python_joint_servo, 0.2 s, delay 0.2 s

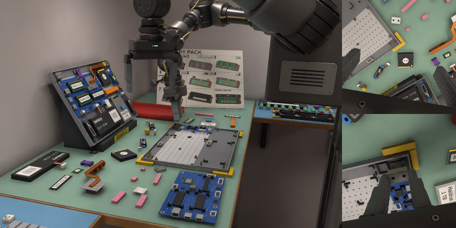R joints 97 23 -117 105 -67 10 -12, 457 -182 874, -18 -1 -98, 4 -100 0, 27. L joints 125 25 -115 127 -64 20 143, 424 173 1053, 0 0 -100, 73 69 0, 110. Torso joints 741. Base. Camera 95 987 1222, 30 -91 -27, -95 -32 3
right.servo_j([1.690, 0.394, -2.043, 1.827, -1.168, 0.174, -0.205])
right.gripper.move(0.027)
left.servo_j([2.180, 0.434, -2.003, 2.210, -1.121, 0.349, 2.491])
left.gripper.move(0.110)
torso.move(0.741)
base.move(0.000, 0.000, 0.000)

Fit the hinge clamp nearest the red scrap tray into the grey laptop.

right.servo_j([1.682, 0.392, -2.047, 1.820, -1.164, 0.166, -0.217])
right.gripper.move(0.022)
